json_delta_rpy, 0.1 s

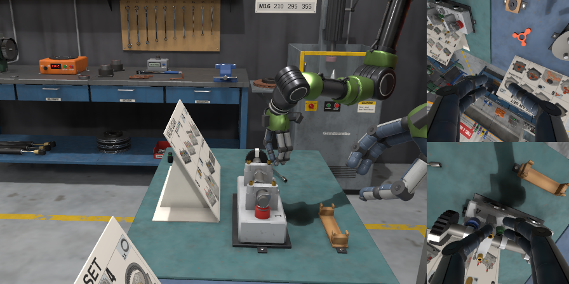R 466 -7 163, -4 8 -100, -47 88 9, 17, tips 0 -17 145, 12 17 147, -12 17 146. L 409 574 356, 62 -33 -72, -1 91 -42, 36, tips 0 27 145, 12 -26 146, -12 -26 146. Base. Camera 602 1117 585, 4 -95 -32, -100 -5 1

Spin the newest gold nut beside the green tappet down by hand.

{"right": {"position": {"x": 6.6, "y": -1.9, "z": -0.2}, "rotation": {"roll": -0.1, "pitch": 0.0, "yaw": 9.8}, "grip": 0.11, "thumb": {"thumb_x": 0.0, "thumb_y": -1.1, "thumb_z": 0.3}}}
